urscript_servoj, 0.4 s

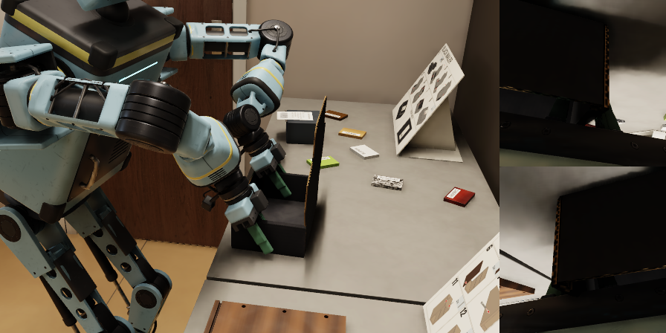R joints 125 20 -129 116 -136 62 -70, 494 -87 25, 54 3 -84, -10 99 -3, 31. L joints 117 34 -121 126 -143 76 -67, 470 156 35, 57 6 -82, -10 100 1, 31. Torso joints 417. Base. Camera 762 -1033 669, -28 86 -43, 95 32 1
servoj([2.1782, 0.3442, -2.2487, 2.0281, -2.3739, 1.0800, -1.2147]) # right
rq_move(184) # right
servoj([2.0371, 0.6020, -2.1053, 2.1981, -2.4967, 1.3322, -1.1778]) # left
rq_move(183) # left
set_torso([0.417])
set_base([0.000, 0.000, 0.0000])

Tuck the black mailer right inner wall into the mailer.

servoj([2.1588, 0.2821, -2.2931, 1.9971, -2.4044, 1.1704, -1.2194]) # right
rq_move(183) # right
servoj([2.0395, 0.5993, -2.1029, 2.1921, -2.4905, 1.3297, -1.1825]) # left
set_torso([0.416])
set_base([0.000, 0.000, 0.0001])
